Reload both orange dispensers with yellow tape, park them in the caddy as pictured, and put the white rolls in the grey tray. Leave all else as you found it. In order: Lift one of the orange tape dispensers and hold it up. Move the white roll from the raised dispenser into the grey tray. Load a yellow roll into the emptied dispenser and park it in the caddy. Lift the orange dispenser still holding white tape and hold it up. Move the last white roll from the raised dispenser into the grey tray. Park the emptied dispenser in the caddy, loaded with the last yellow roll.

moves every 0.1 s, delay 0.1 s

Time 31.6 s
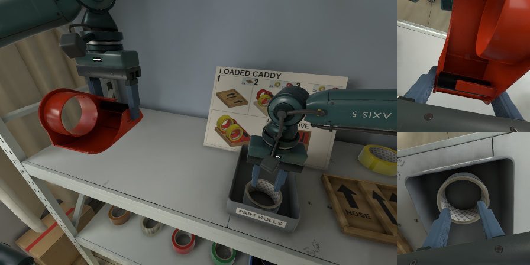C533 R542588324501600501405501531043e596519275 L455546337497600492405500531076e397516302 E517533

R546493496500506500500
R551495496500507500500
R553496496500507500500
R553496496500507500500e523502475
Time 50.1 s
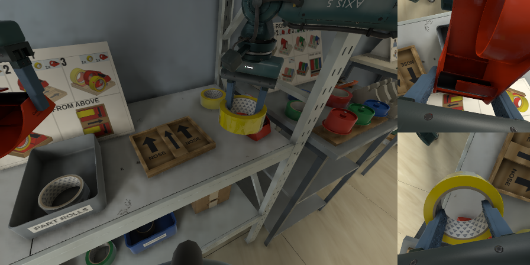C540 R526561339497600500411498546056e589508297 L420544317500600491400500496076e378512264 E497540

R485487492501498526500 L523499511
R483484492501499530500 L530500515
R481482492500499532500 L533500518
R481480491500498533500e528524486 L535500519e525489523
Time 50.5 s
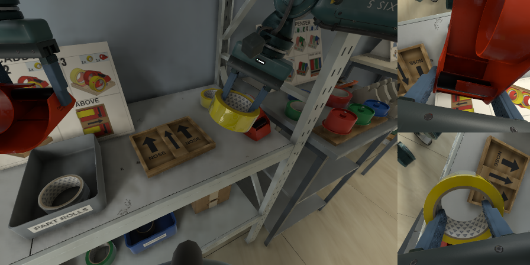C540 R519556336462593501417466544056e601515293 L430543321500600491400500496076e383510271 E497540

R482480490500498533500 L536500519e527489522
R483479490500499533500 L537499519e528492523
R484479491500499532500 L536500519e529494522
R484478491499498532500 L536500519e531495521
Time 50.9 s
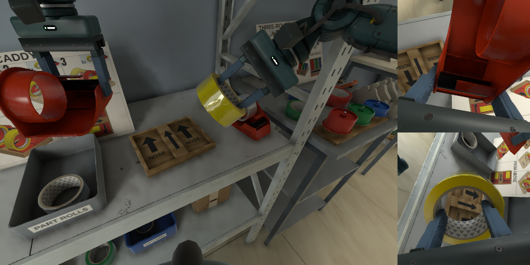C540 R511547331423563500442430542055e612526287 L446543330500600491400500496076e395505282 E497540

R485478490499498533500 L535500519e533496520
R485479491499499531500 L535500519
R484482492499499527500 L535500518
R480487494499499519500 L531500516
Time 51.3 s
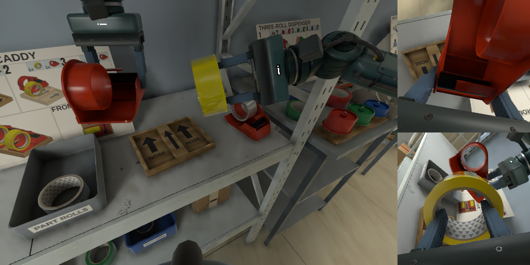C540 R505539328403525497476412541053e616541284 L460543337500600491400500496076e410504291 E497540

R476492496499500511500 L524500513
R477496497500500505500 L516499509
R483499498 L510500505
R491500499 L505500502
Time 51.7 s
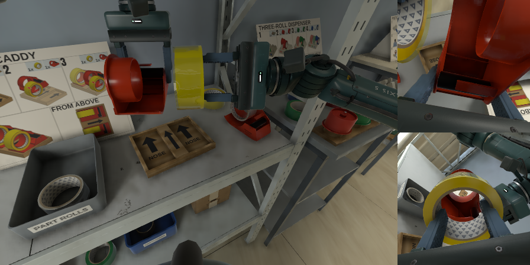C540 R494534325400500496498409542053e612549289 L473543344500600491400500496076e422504296 E497540

hold
hold
hold
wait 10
R494500499500500501500
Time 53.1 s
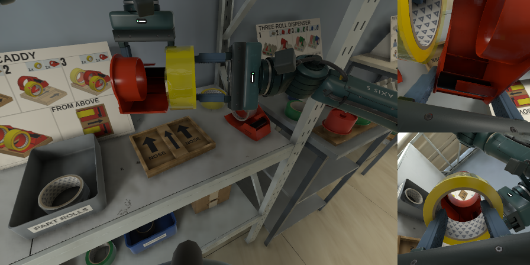C540 R492534325400500496498409542053e610549290 L474543345500600491400500496076e423504296 E497540

R487500498
R480500498500501501500
R476499498e486496513
R477499498e485496513
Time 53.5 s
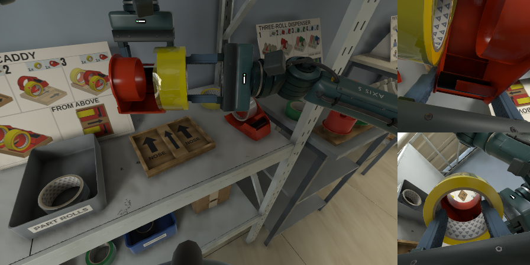C540 R488534325400500497499409542053e608549293 L473544345499600491400499496076e423504296 E497540

R480499498e486500511
R484499498e488501509
R486499499e489502508
R487499499e490503507
